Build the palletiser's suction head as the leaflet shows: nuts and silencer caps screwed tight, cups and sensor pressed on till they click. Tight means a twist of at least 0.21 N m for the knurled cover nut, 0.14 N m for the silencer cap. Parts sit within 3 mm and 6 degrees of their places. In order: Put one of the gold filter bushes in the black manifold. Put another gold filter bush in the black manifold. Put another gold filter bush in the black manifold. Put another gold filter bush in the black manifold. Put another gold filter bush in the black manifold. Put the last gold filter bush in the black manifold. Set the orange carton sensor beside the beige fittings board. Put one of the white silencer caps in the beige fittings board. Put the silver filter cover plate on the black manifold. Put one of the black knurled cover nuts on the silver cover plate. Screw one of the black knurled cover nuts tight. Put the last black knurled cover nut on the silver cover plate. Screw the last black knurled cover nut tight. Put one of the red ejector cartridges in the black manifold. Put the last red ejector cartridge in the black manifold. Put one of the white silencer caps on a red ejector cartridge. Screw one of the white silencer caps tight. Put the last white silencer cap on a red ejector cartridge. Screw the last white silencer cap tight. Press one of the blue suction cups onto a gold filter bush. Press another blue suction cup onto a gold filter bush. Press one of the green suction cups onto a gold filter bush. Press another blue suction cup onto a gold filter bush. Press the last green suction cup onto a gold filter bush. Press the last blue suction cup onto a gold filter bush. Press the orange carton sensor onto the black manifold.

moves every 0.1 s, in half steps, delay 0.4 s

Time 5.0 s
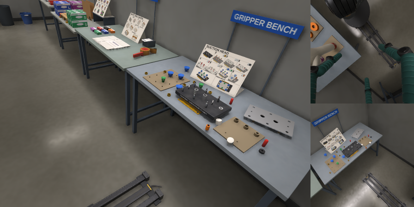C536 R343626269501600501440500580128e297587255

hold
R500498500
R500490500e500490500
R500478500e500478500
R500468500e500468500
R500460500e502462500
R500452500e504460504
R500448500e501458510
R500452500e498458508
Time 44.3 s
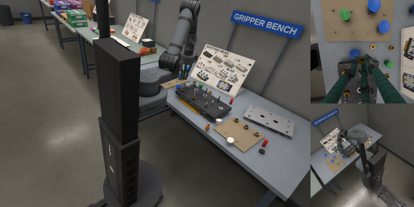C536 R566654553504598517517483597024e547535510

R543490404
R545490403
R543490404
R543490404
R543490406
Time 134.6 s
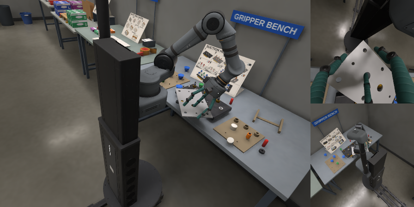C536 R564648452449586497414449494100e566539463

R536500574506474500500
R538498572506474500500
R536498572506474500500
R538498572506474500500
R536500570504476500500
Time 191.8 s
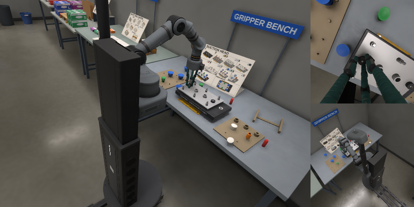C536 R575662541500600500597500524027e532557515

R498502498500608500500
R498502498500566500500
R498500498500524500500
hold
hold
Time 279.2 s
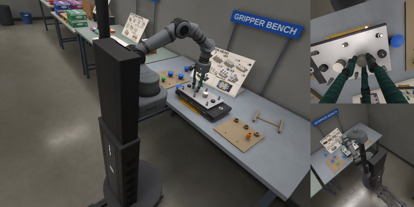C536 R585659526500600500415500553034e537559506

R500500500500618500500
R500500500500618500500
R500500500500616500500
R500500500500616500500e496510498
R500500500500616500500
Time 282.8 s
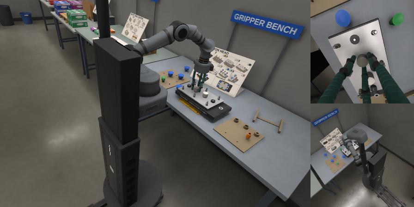C536 R585659526501600500540500592043e535562506

R500500500500386500500
R500498500500394500486
R500500500500436500500
R500500500500486502500
R500500500500544502500e500508498
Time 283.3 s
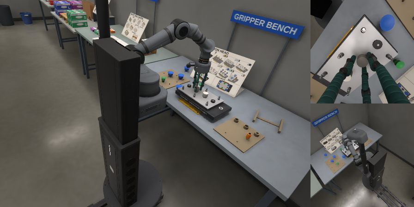C536 R585659526501600500436500577043e536560506

R500500500500590500500
R500500500500610500500
R500500500500612500492e496510498
R500500500500610500500
R500500500500610500500
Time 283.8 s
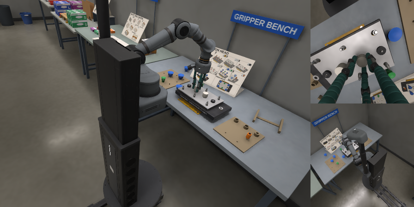C536 R585659526500600501425499566035e537559506

R500500500500610500500e496510498
R500500500500610500500
R500500500500612500500
R500500500500612500500
R500500500500612500500e496510498
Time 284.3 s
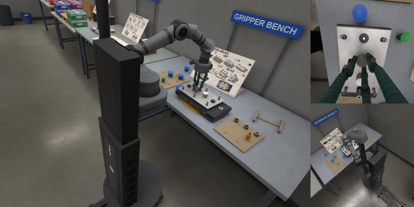C536 R585659526500600500522500598035e536561506

R500500500500608502500
R500500500500570500500
hold
hold
hold
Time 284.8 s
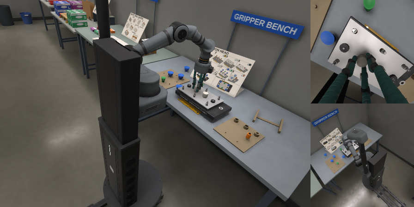C536 R585659526500600500595500531035e535563505

R500500500500504500514
hold
hold
hold
hold
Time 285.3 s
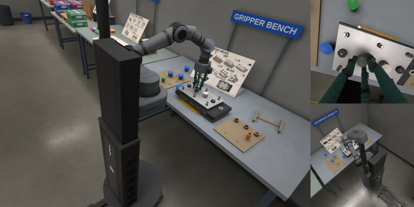C536 R585659526500600500599500513035e535564505

hold
R500490500
R500472500
R498454502
R498440506
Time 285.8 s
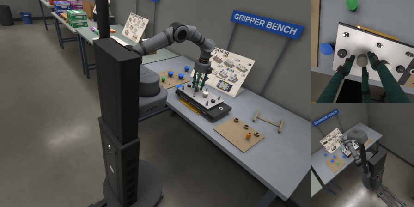C536 R585659526500600500599500511049e535564505

R493448524500492500523
R485472557500480502500
R478496583500472502500
R477512597500468500500e495528556
R475518599500468500500
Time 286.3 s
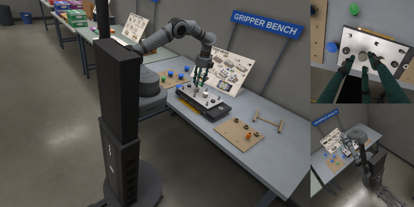C536 R585648528501600500599499512049e533558505

R473520602500466500500
R475520601502466500500
R476520603502468500500
R475518601502468498500
R475518599502466498500
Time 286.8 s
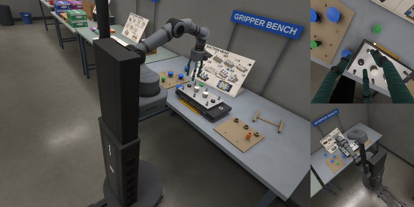C536 R579649552500600499592500539072e532562518

R475518601504466500500
R477520601504468500500
R481520589502472500500
R486522567502480500500
R494522538504488502500
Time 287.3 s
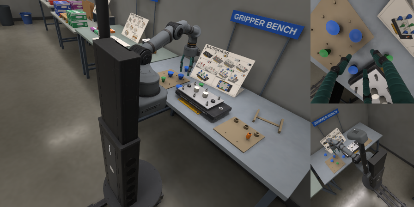C536 R572654579500600498575501566072e533570535

R499520516
R502514504
R500506502
hold
hold
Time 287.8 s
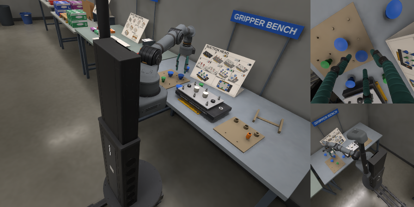C536 R568660597500600499561501579072e537581548

hold
hold
R500512494
R499526490
R499538490e492524496
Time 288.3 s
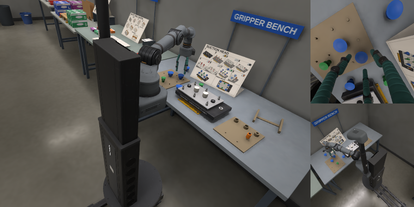C536 R568661597500600500561500579072e537582548

R498542494
R500538498
R500530500
R500520500
R500514500
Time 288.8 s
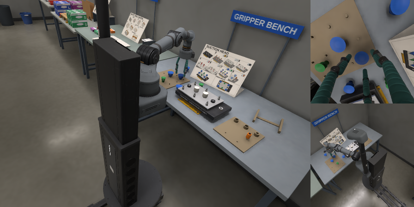C536 R568667596500600500561500579072e536585547

R500508500
hold
hold
R500500500500500500473
hold
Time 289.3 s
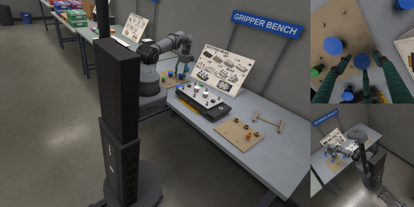C536 R568674595500600500561500579072e536589547

R500500500
hold
hold
hold
R500498500
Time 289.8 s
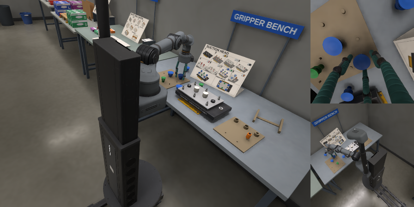C536 R568674595500600500561500579061e536590547

R502484498500500498494
R504470492
R512462469500500500500
R525460443
R532456426
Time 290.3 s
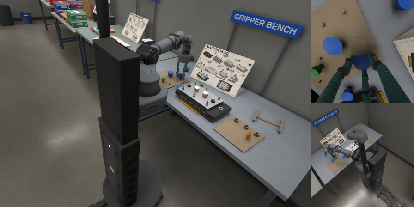C536 R568673595500600500561500579049e536589547

R532454422
R532454420
R532456422
R534456422e510462455
R534456422e510468455
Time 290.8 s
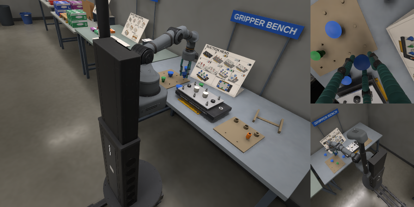C536 R573662583501600501561498579049e535578540

R532456424e512464457
R530460430
R525476443
R518490461
R509506479
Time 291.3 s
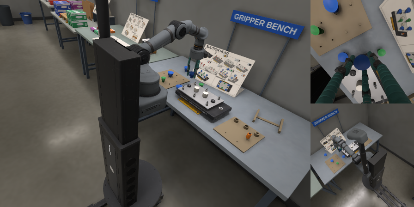C536 R582650561501600501561499579049e536566526

R504512494
R500510500
hold
R500500500
hold
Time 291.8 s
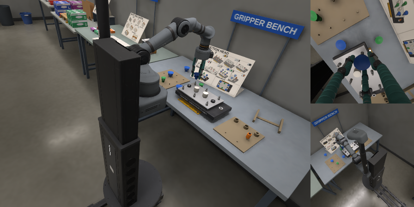C536 R587646550500600500561500579049e538560519

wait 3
R500508500
R502518500
R502520500
R502516500
R500514500
R498512500
